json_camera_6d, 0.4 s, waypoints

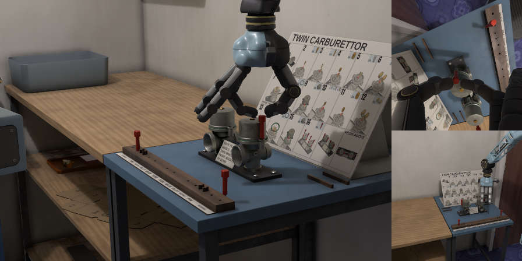R 135 -31 1346, 3 97 24, -100 4 -5, 13, tips 0 -19 158, 30 122 160, 0 17 160, -30 124 157. Base. Camera 1232, -3 -97 -24
{"arm": {"position": [0.135, -0.031, 1.346], "rotation": [0.054, 0.236, -0.970, -0.998, 0.041, -0.046], "gripper": 0.013, "thumb": [0.000, -0.019, 0.158], "index": [0.030, 0.122, 0.160], "middle": [0.000, 0.017, 0.160], "ring": [-0.030, 0.124, 0.157]}, "base": [0.000, 0.000, 0.000]}

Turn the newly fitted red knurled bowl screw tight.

{"arm": {"position": [0.135, -0.031, 1.346], "rotation": [-0.285, 0.236, -0.929, -0.958, -0.041, 0.283], "gripper": 0.000, "thumb": [0.000, -0.017, 0.158], "index": [0.030, 0.125, 0.157], "middle": [0.000, 0.013, 0.159], "ring": [-0.030, 0.124, 0.157]}, "base": [0.000, 0.000, 0.000]}
